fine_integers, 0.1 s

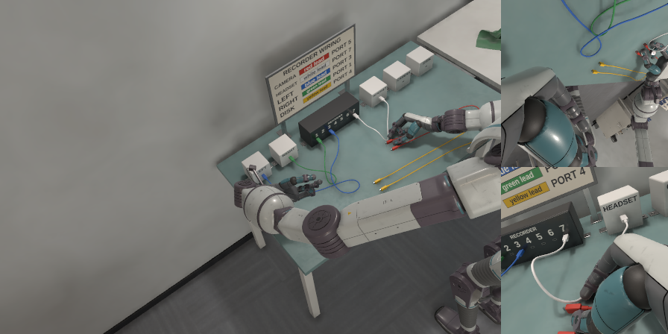R 600 -34 17, 22 75 -62, 96 -29 0, 8, tips 23 38 153, 23 79 155, 9 55 93. L 537 425 215, -49 -77 41, 18 37 91, 11, tips 21 -36 153, 23 -80 155, 9 -54 93. Base. Camera -248 924 1560, 58 -21 -79, -55 -81 -19
59988,-3426,1698,-19532,-14509,-9441,841,2265,3802,15317,2329,7909,15502,896,5457,9257,53726,42536,21545,11043,-3492,-4626,1108,2096,-3558,15345,2328,-8000,15507,882,-5413,9269,0,0,0

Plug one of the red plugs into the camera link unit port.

60112,-2727,1132,-19573,-14515,-9434,923,2092,3721,15330,2321,7913,15503,895,5467,9259,53718,42521,21524,11043,-3490,-4629,1079,2133,-3611,15339,2324,-7996,15504,880,-5405,9244,3,12,1
